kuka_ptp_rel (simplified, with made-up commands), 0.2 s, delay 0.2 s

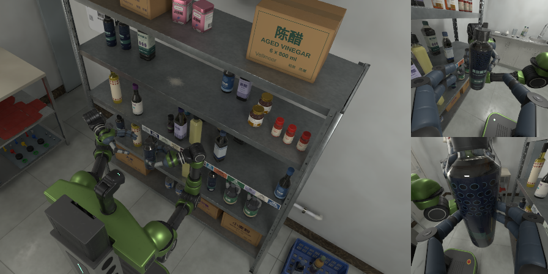R joints -11 65 112 132 -104 98, 374 53 1170, -20 95 -26, 98 20 0, 53, tips 0 -36 145, 12 34 146, -12 34 146. L joints 33 74 127 143 -84 112, 336 151 1220, 36 -90 -25, -93 -38 0, 84, tips 0 51 146, 12 -50 146, -12 -50 147. Torso joints 272. Base. Camera -366 -645 2442, 59 32 -74, 55 -83 8

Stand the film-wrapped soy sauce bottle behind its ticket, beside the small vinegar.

R: PTP_REL {A1 0.42, A2 -0.21, A3 -0.02, A4 0.38, A5 -0.16, A6 -0.17}
R: GRIP(38.2)
L: PTP_REL {A1 -0.23, A2 0.07, A3 -0.02, A4 -0.22, A5 -0.02, A6 0.10}
L: GRIP(84.4)
